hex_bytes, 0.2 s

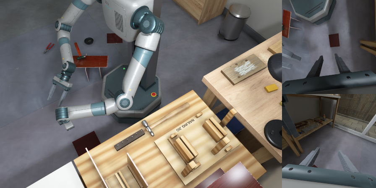R -554 1355 761, -41 57 -71, -86 0 50, 80. L -426 1351 596, -14 97 22, 51 26 -82, 51. Base. Camera 1987, 3 85 52, 100 -3 0

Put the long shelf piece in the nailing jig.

73B7FE88780080080060080383F8DE8008008009AF800800800
